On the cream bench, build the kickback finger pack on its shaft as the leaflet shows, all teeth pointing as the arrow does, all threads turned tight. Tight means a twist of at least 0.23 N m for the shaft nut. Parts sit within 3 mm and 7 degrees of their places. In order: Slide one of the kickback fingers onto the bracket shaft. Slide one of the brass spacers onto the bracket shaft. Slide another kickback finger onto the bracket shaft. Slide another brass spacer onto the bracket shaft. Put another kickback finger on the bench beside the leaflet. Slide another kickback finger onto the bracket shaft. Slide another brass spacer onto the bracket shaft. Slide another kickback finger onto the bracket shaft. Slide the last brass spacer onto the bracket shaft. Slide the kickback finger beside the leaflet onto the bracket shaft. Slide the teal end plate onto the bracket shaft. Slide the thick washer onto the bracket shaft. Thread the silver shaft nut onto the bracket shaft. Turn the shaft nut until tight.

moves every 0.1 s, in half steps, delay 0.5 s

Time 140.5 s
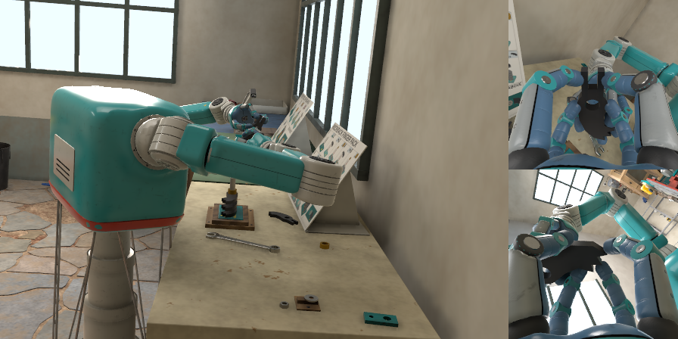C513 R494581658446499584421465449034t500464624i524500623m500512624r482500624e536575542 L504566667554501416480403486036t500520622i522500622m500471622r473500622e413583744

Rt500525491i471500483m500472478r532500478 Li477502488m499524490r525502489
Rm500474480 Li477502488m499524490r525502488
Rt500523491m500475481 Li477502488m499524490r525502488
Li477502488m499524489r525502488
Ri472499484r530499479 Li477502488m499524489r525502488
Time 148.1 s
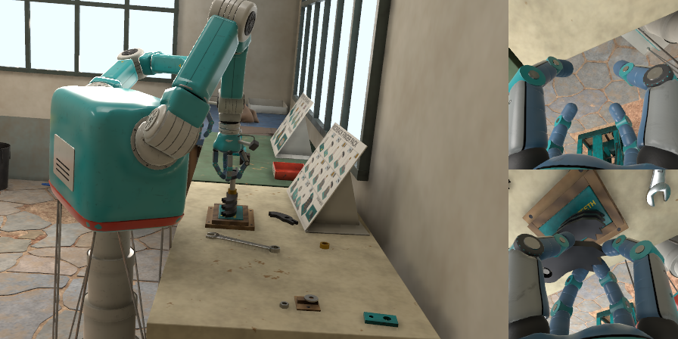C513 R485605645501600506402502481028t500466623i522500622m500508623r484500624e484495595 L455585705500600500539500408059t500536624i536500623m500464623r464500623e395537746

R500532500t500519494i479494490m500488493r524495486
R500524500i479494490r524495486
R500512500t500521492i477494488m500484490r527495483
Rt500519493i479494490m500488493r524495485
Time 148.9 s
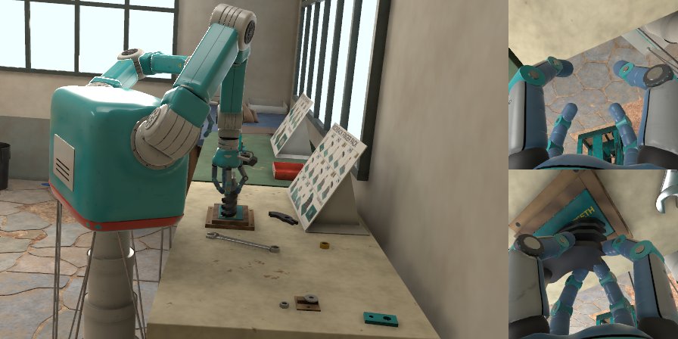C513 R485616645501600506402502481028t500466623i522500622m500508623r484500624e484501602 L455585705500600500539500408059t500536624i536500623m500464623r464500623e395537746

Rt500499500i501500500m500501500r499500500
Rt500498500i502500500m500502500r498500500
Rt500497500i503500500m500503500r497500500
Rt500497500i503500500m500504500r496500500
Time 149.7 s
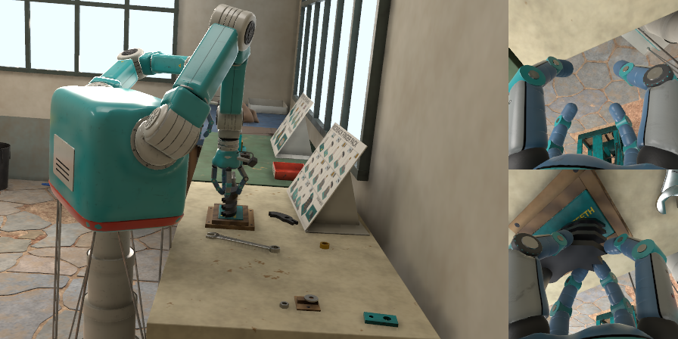C513 R485616645501600506402503481033t500463623i525500623m500510623r482500624e484500602 L455585705500600500539500408059t500536624i536500623m500464623r464500623e395537746

Rt500505500m500503501r500500501
Rt500506500
Rt500505500r503500501
hold
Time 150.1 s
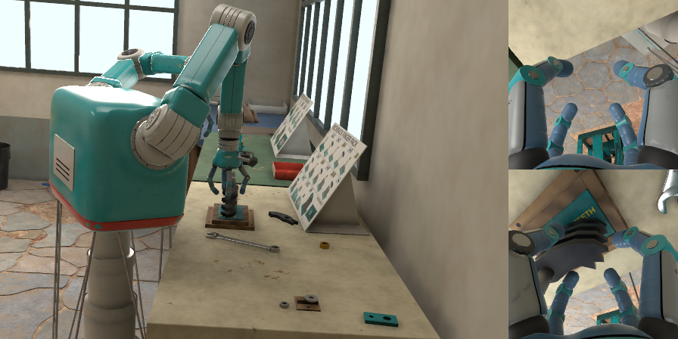C513 R486615645502600506402503481073t500452623i539500623m500538622r459500622e484500602 L455585705500600500539500408059t500536624i536500623m500464623r464500623e395537746

R498494498
R498480498
R498460500
R498438498
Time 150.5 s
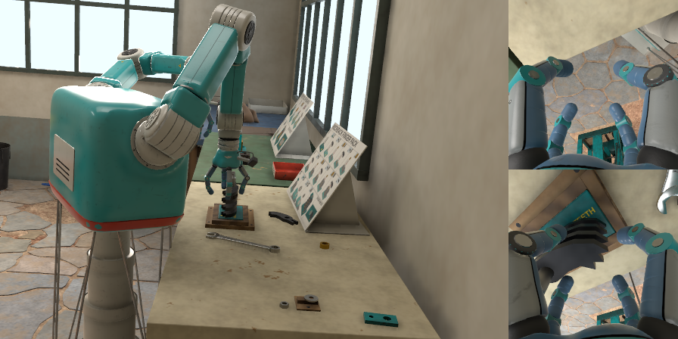C513 R486615645501600506402503481070t500458623i540500623m500541623r458500623e484500602 L455585705500600500539500408059t500536624i536500623m500464623r464500623e395537746

R500422494
R518428475500502500500e516470435
R539448456e545482427
R564482442498502500500e573502429
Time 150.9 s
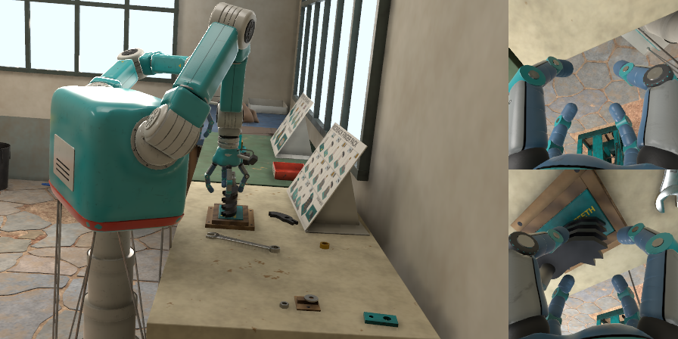C513 R486612645501600506402503481069t500459623i540500623m500541623r459500623e484498599 L455585705500600500539500408059t500536624i536500623m500464623r464500623e395537746

R578512435e584522435
R584528435496502502500e584534439
R586532440496504502500e584544437
R590536446e586556436
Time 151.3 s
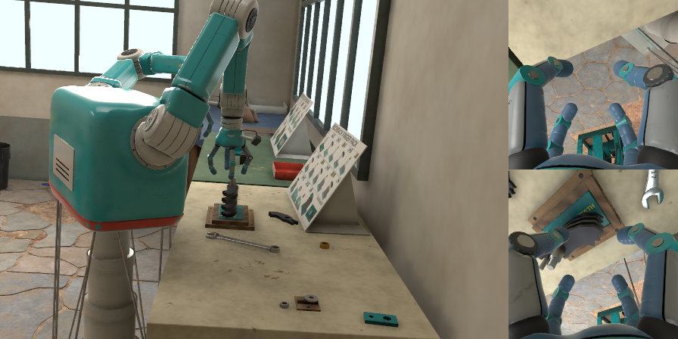C513 R490598640502600506402503482068t500459623i540500623m500541623r459500623e488492585 L455585705500600500539500408059t500536624i536500623m500464623r464500623e395537746

R593538452498502498500e583566433
R595538456498502498500e574574435
R595538460498504500500e566580438
R597538464498504500500e551572451
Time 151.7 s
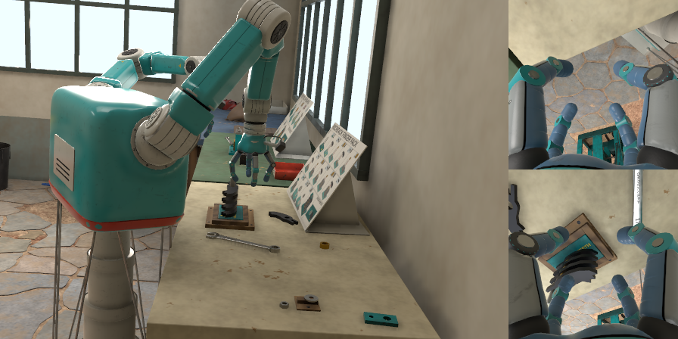C513 R507602627500600504401501484068t500459623i540500623m500541623r459500623e507499571 L455585705500600500539500408059t500536624i536500623m500464623r464500623e395537746

R598538468496502500500e536558472
R594536476496502500500
R585532484
R571526489500502498500
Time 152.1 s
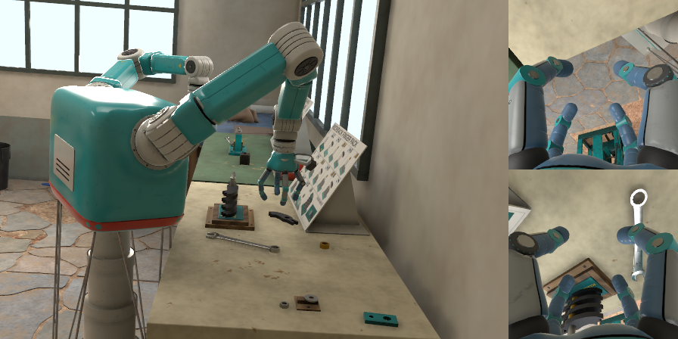C513 R528611618500600503401501485068t500459623i540500623m500541623r459500623e523515557 L455585705500600500539500408059t500536624i536500623m500464623r464500623e395537746

R555518494500502498500
R528508498
R508500501
hold
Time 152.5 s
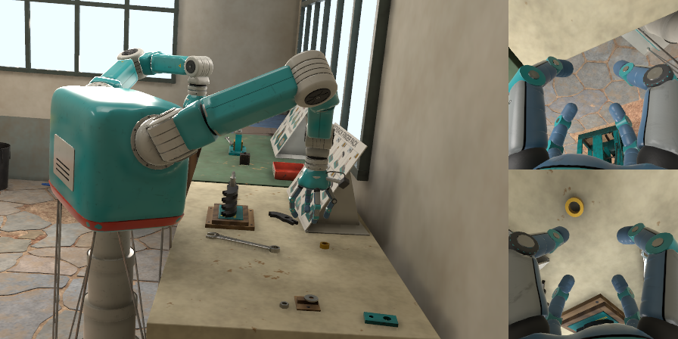C513 R548620613500600500401500487068t500459623i540500623m500541623r459500623e530526553 L455585705500600500539500408059t500536624i536500623m500464623r464500623e395537746

hold
R496520504500500500500t500504500i496500501m500496500r504500500
R494542506t500512500i489500501m500488500r512500500
R494554506t500512500i488500500m500488500r512500500
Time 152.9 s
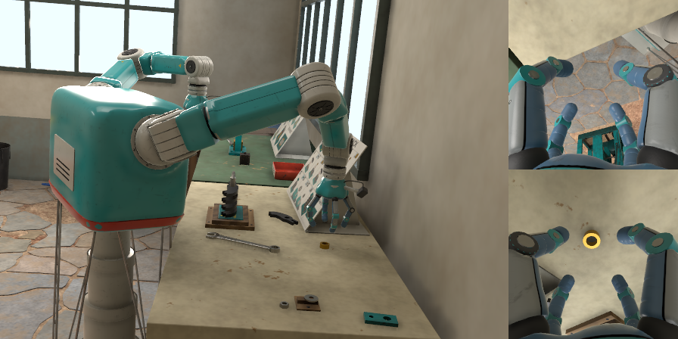C513 R556623612500600500401500488068t500459623i540500623m500541623r459500623e532530554 L456585705500600500539500408059t500536624i536500623m500464623r464500623e395537746

R496552504t500503499i495500499m500495499r505500499
R496542502500500500500t500512496i482500494m500482494r518500494
R498530500t500503499i496500499m500495499r504500499
R500514498t500511497i485500495m500485495r515500495
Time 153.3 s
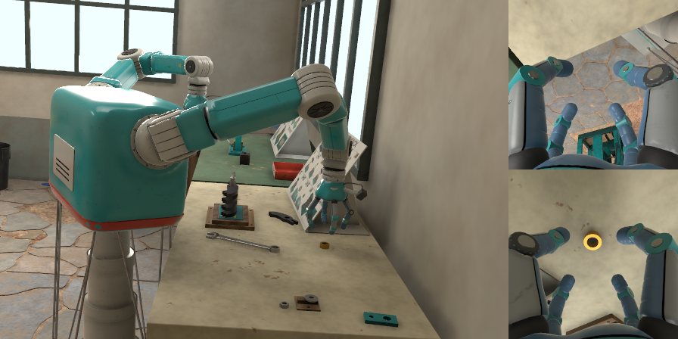C513 R555627613500600500401500488061t500464623i537500623m500537623r462500623e533532556 L455585705500600500539500408059t500536624i536500623m500464623r464500623e395537746

Rt500497503i505500503m500505503r495500503
R498498500t500496502
Rm500508503
Rt500503500i498500501m500498501r502500501
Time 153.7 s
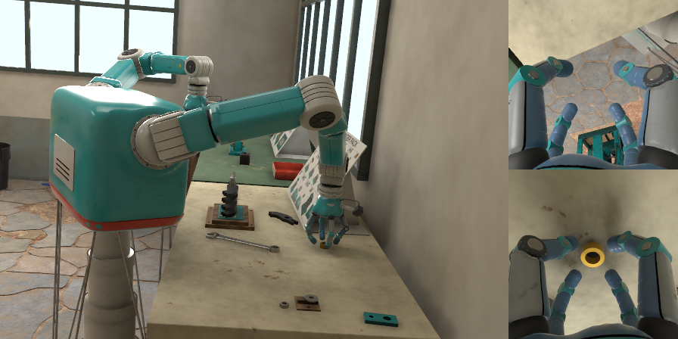C513 R555637613500600500401500487034t500475621i522500620m500523621r477500620e534538559 L455585705500600500539500408059t500536624i536500623m500464623r464500623e395537746

Ri496500500
Ri495500500m500495500r505500500
Rt500504500i495500500m500495500r505500500
Rt500504500i495500500m500495500r505500500
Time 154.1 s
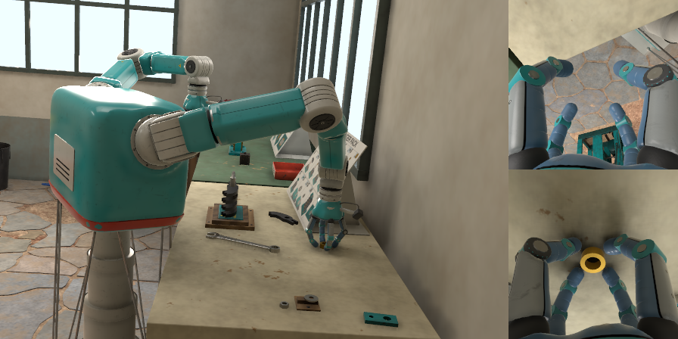C513 R555638613500600500401500487040t500473623i525500623m500526623r474500623e535538560 L455585705500600500539500408059t500536624i536500623m500464623r464500623e395537746

Rt500504500i495500500m500495500r505500500
Rt500504500i495500500m500495500r505500500
Rt500504501i495500500m500495500r505500500
Rt500501500i499500499m500499499r502500499
